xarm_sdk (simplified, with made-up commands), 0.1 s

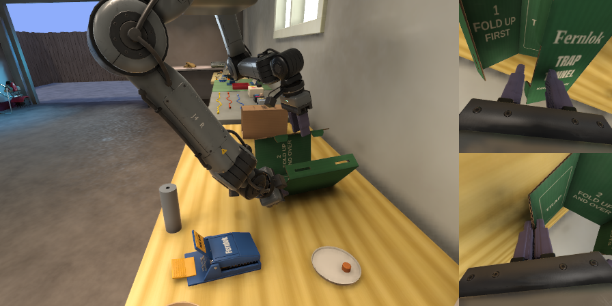R 148 -179 46, 67 49 -56, -7 79 61, 7. L 248 -77 197, 29 0 -96, -10 99 -3, 36. Base. Camera -129 -748 447, 19 89 -40, 98 -22 -3
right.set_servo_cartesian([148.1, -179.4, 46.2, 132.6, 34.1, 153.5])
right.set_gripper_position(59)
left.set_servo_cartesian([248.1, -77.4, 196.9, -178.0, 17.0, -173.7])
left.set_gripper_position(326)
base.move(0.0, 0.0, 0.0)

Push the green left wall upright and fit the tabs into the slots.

right.set_servo_cartesian([147.5, -178.8, 46.2, 133.6, 34.6, 154.1])
right.set_gripper_position(1)
left.set_servo_cartesian([248.1, -77.4, 196.4, -177.9, 17.0, -173.7])
base.move(0.1, 0.1, 0.0)
